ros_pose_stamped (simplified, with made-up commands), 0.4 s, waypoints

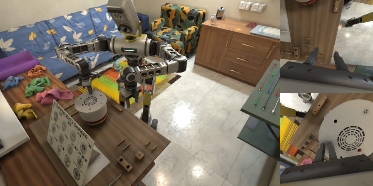R 406 -197 216, 0 0 -100, 92 40 0, 13. L 480 120 244, 0 0 -100, -82 58 0, 51. Base. Camera 1123 347 927, -72 -20 -67, -24 97 -3
right_pose: {position: {x: 0.4059, y: -0.1969, z: 0.2164}, orientation: {x: -0.546, y: -0.838, z: -0.001, w: 0.001}}
right_gripper: {position: 0.0133}
left_pose: {position: {x: 0.4804, y: 0.1202, z: 0.2444}, orientation: {x: 0.461, y: -0.887, z: -0.001, w: 0.001}}
left_gripper: {position: 0.0508}
base: {forward: 0.0000, left: 0.0000, turn_left: 0.000}

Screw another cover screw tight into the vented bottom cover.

right_pose: {position: {x: 0.4061, y: -0.1971, z: 0.2166}, orientation: {x: -0.110, y: -0.994, z: 0.000, w: 0.002}}
left_pose: {position: {x: 0.4803, y: 0.1203, z: 0.2443}, orientation: {x: 0.461, y: -0.887, z: -0.001, w: 0.002}}
